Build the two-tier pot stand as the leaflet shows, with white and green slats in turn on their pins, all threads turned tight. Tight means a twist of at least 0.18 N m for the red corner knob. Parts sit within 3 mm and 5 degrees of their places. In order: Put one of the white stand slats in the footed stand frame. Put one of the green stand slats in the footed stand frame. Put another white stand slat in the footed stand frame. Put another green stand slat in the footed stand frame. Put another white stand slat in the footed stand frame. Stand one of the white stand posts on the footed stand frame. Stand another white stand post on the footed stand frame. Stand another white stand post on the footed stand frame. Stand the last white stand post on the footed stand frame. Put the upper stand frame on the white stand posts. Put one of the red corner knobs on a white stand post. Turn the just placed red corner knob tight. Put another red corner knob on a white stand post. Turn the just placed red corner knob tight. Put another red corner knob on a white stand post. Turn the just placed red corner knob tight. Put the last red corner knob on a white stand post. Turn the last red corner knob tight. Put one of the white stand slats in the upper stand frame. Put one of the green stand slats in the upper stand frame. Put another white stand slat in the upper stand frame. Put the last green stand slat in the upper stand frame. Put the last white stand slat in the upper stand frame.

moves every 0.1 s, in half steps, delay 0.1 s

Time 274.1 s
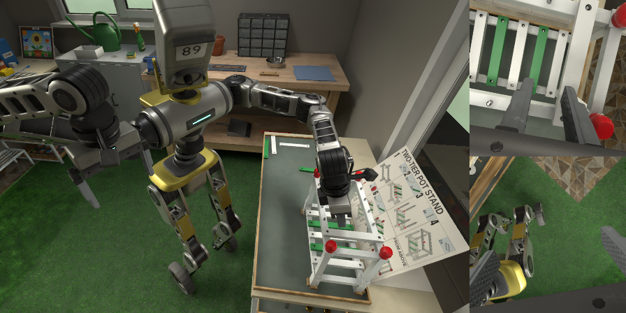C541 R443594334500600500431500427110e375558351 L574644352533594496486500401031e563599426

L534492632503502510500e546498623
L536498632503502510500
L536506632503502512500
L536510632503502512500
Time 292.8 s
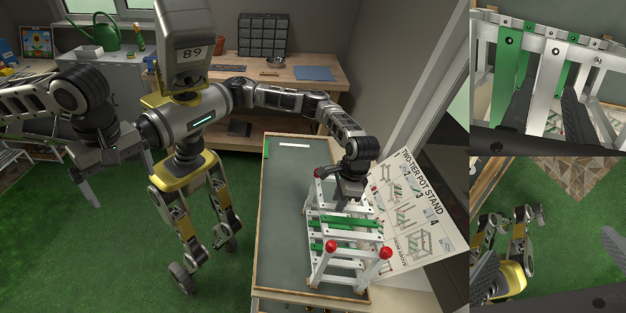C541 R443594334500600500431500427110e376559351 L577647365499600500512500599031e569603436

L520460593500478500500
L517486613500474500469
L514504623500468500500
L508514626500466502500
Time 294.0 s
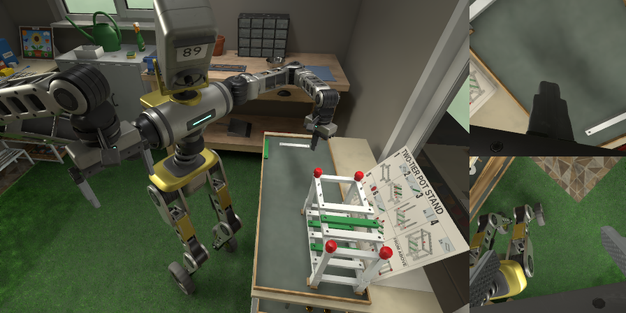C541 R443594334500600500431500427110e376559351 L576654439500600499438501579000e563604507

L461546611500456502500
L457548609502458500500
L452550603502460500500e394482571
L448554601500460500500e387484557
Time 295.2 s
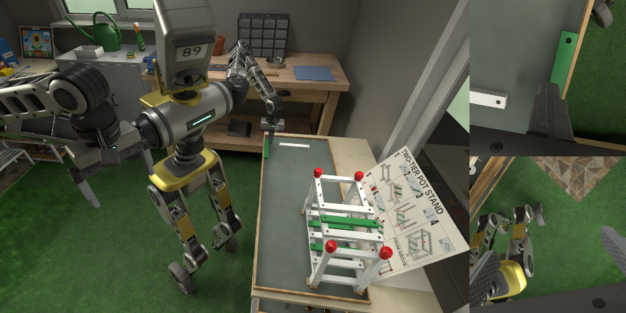C541 R443594334500600500431500427110e376559351 L543693498500600500401500514000e504593539

L491528511
hold
hold
hold
L500516500
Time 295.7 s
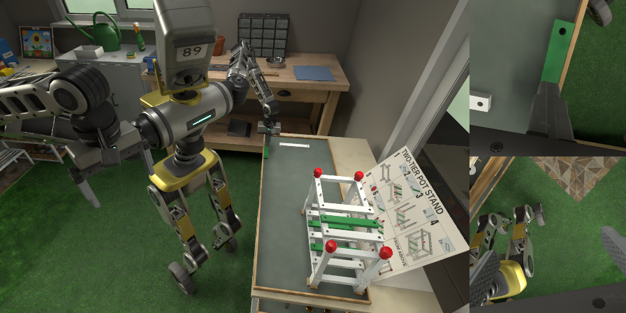C541 R443594334500600500431500427110e376559351 L541698500500600500401500513000e507593539

L500530500
L502534500
L502530500500502498500
L512520499
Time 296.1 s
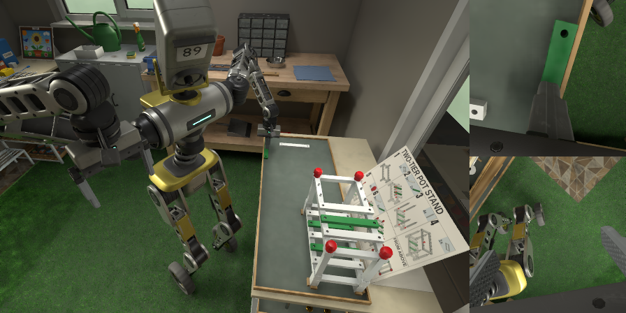C541 R443594334500600500431500427110e376559351 L541703501499600500401499513000e510596539

L522508497500500500500
L530508496
L528506498
L520498499
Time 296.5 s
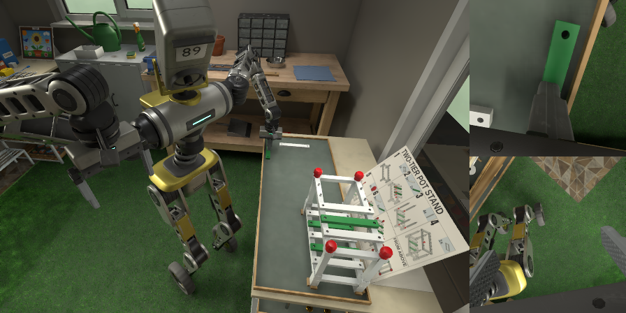C541 R443594334500600500431500427110e376559351 L544705500500600500401500514000e514597539

L510490501500500500531
L502486502
L498488500
hold
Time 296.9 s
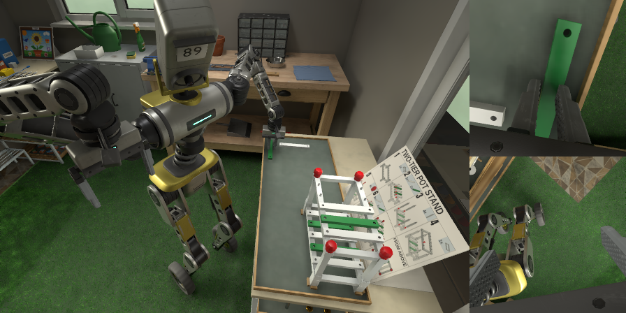C541 R443594334500600500431500427110e376559351 L547703500499600500401499514031e514597539

hold
hold
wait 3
L496508500500498500500
L492516500500496500500
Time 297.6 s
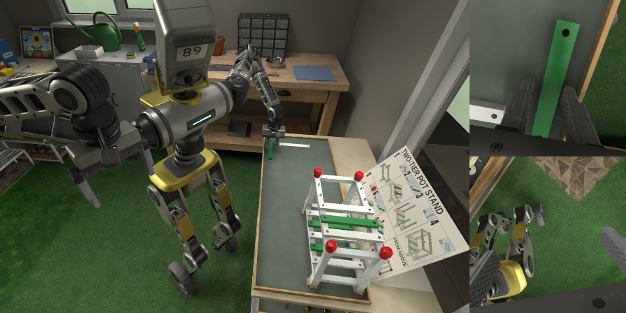C541 R443594334500600500431500427110e376559351 L547703500500600500401500514031e514596539

L494522502e500516502
L496522502e506516500
hold
L500504500
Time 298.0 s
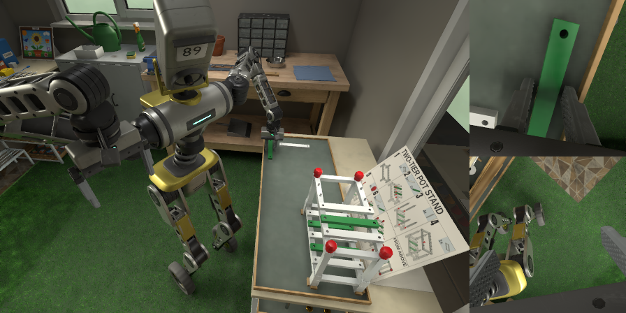C541 R443594334500600500431500427110e376559351 L546707500500600500401500512031e515599539

hold
hold
L500500500500500500469
hold
hold
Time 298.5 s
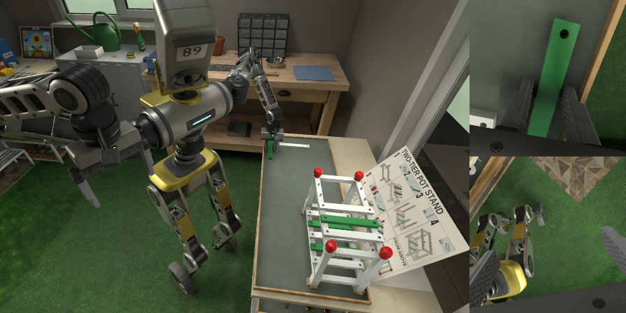C541 R443594334500600500431500427110e376559351 L546707500500600500401500512021e515599539

hold
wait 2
L502480500
L508460500500502500500
L532442498500508500500
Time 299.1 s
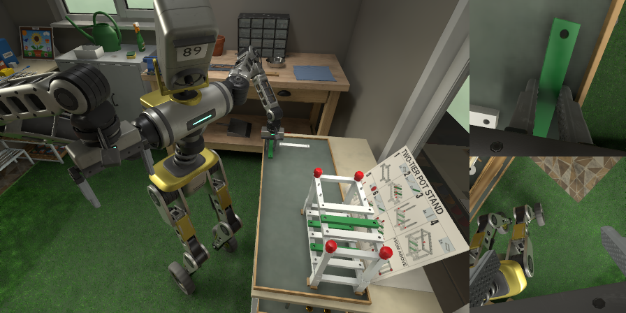C541 R443594334500600500431500427110e376559351 L546704500500600500401500512021e515598539

L558430492500516500500e498480498
L573422475500522500500
L577418455500526500500
L574420437500532500500
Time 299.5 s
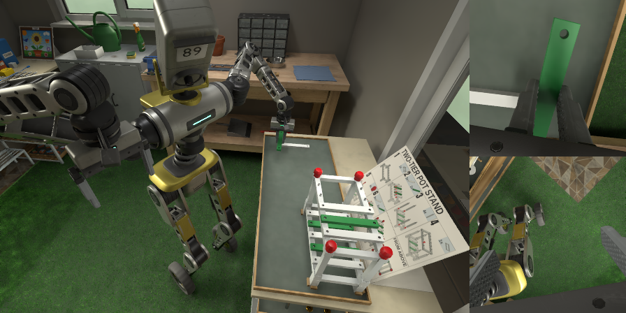C541 R443594334500600500431500427110e376559351 L558689496500600500403500525021e514594538

L570424426500534500500e561520486
L563428416500538500500e575526477
L558432408500540500500e584526469
L554436402500540500500e590528460
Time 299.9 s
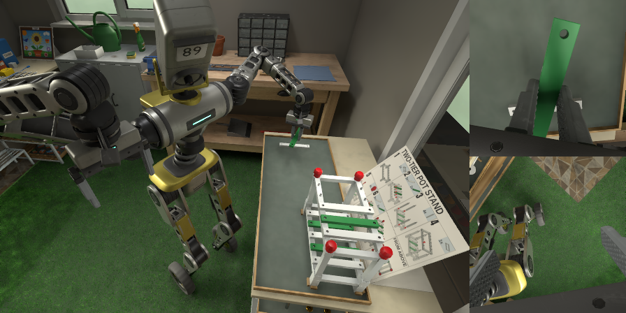C541 R443594334500600500431500427110e376559351 L573672480499600500413500550021e527597535

L550438401500542500500
L546440397500544498500
L542446395500544498500
L539448391500544500500
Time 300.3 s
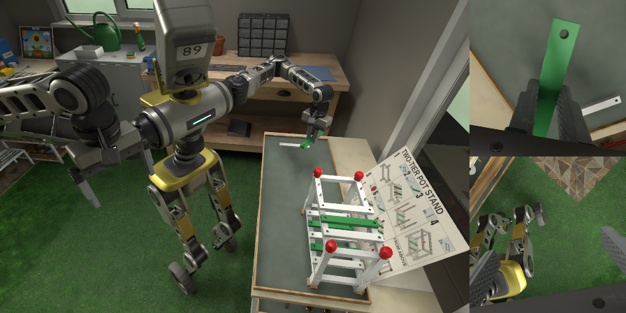C541 R443594334500600500431500427110e375558351 L583659458500600500433500574021e547602524

L537452389500544500500
L533454386500542500500
L529458384498542500500
L525460382498542498500
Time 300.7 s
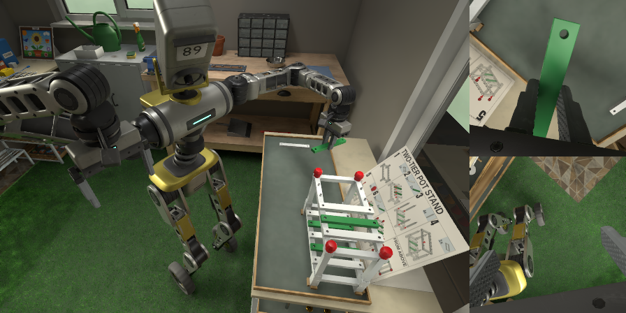C541 R443594334500600500431500427110e375558351 L591649434499600500461499592021e565605503

L521464380500540498500
L515470379500538498500
L508478375500534500500
L498486376498532498500e509484379
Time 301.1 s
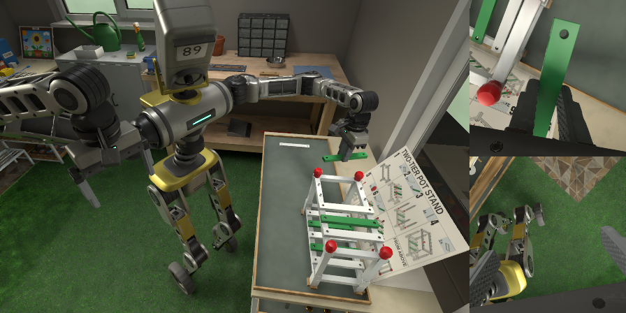C541 R443594334500600500431500427110e375558351 L594642408499600500489499599021e574604478

L486496377498530498500e497484388
L469516386498524498500
L454534403500518498500
L454538435500512498500
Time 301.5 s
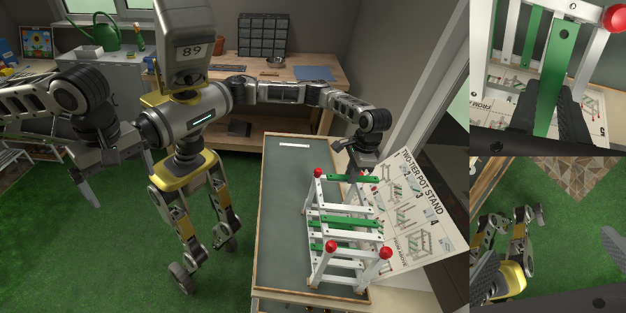C541 R443594334500600500431500427110e376559351 L590643382500600500510500600021e574602453

L462534466
L479520487
hold
L500500500
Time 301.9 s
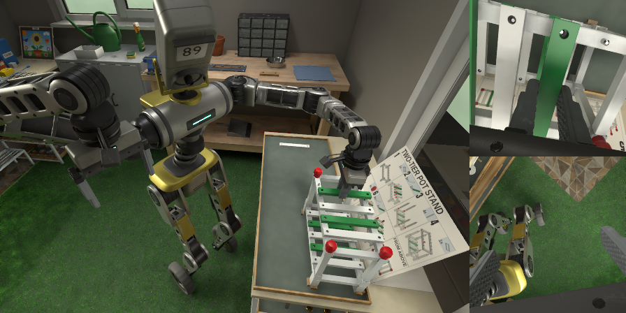C541 R443594334500600500431500427110e376558351 L583648375500600500513500599021e572605446

hold
L500502500
L500508500500500502500
L500516500500500504500
L500520500
L500518500
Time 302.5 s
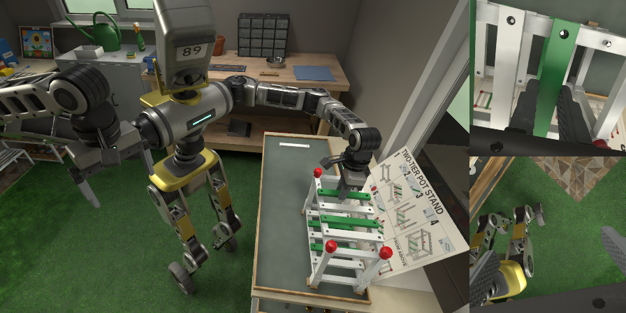C541 R443594334500600500431500427110e375559351 L583650375499600500513500599021e572606445

L500510500
hold
L500502500
hold
L500502500500500500510
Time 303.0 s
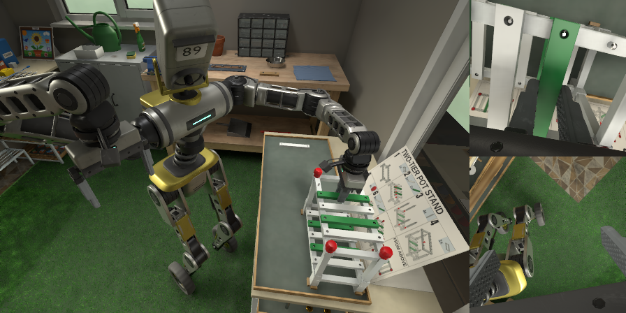C541 R443594334500600500431500427110e375559351 L583652375499600500513500599021e572607446

hold
hold
hold
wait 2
L500480502
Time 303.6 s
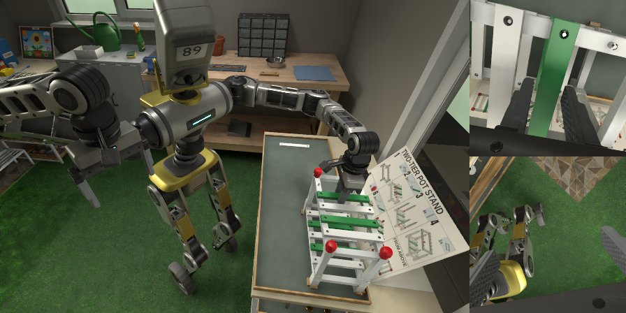C541 R443594334500600500431500427110e375559351 L583653375499600500513500599031e572607446

L502464508500504500500
L514460537500518500500
Re500500502 L527470573500534500500e514484565
L532490600500550500500e516494593
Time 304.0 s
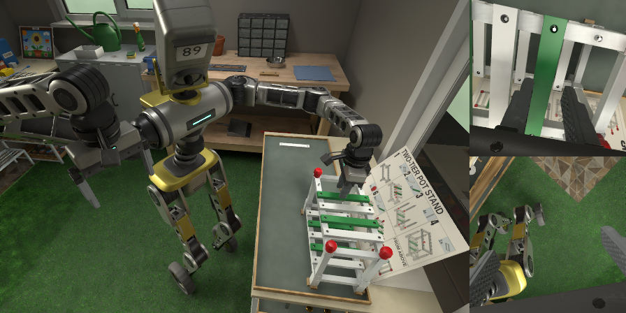C541 R443594334500600500431500427110e375558351 L584647378499600500519500598031e573605448

L533510614500562500500e509504608
L531522618500572500500
L525528621502578502500
L521532619502584502500
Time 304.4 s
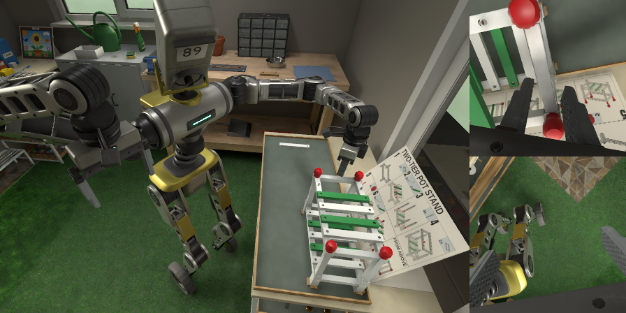C541 R443594334500600500431500427110e376559351 L591648402500600500559500581031e575605471

L517534617500588500500
L513536615500590500500
L509536616500592500500
L507538612500592500500
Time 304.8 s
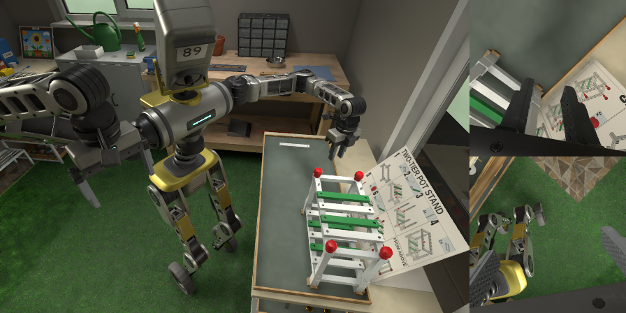C541 R443594334500600500431500427110e376559351 L595655427500600500596500529031e569607494

L503540610500592500500
L499542610502592500500
L495542613502592500500
L493546613500592500500
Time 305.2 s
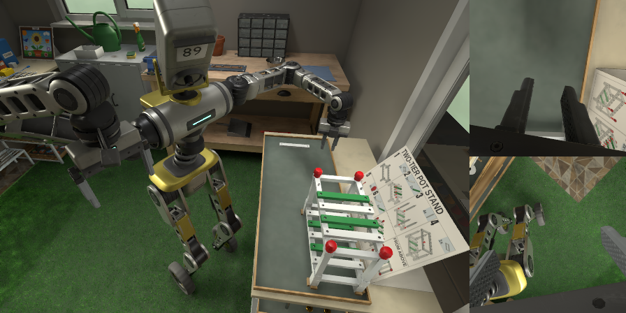C541 R443594334500600500431500427110e376559351 L596664452500600500592500462031e558605513

L489548613500592502500
L485550611500588502500e441484550
L483554611500582500500
L479558608500576498500
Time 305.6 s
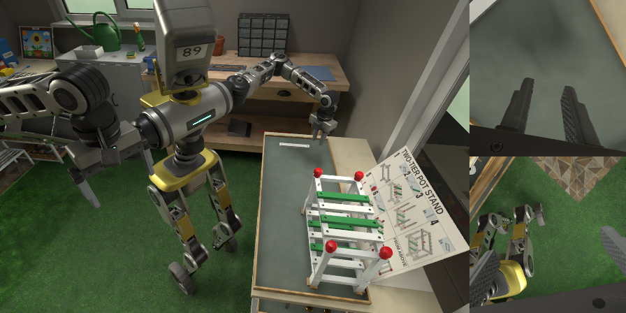C541 R443594334500600500431500427110e376558351 L594674476499600500549500413031e545601526

L477562608500570500500
L476566600500560500500
L475570590500548500500
L480562563502528500500
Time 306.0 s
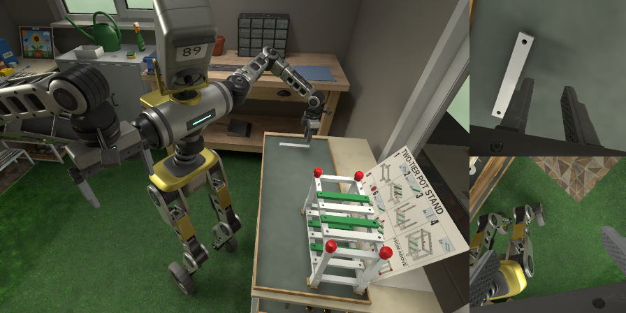C541 R443594334500600500431500427110e376558351 L589688499500600500499500400031e535597531

L488546537502510500500
L497526514500504500500
hold
hold
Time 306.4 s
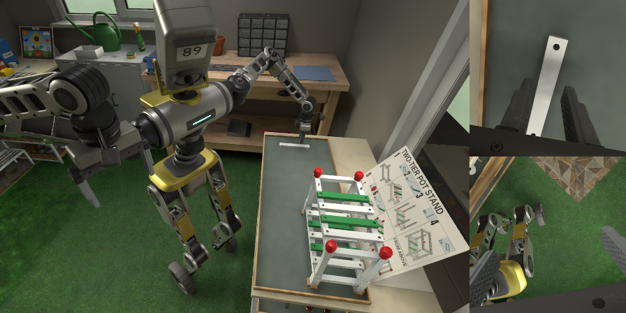C541 R443594334500600500431500427110e376558351 L586698509500600500486500401031e535597531

L500498498
hold
hold
L498520498
L498540498
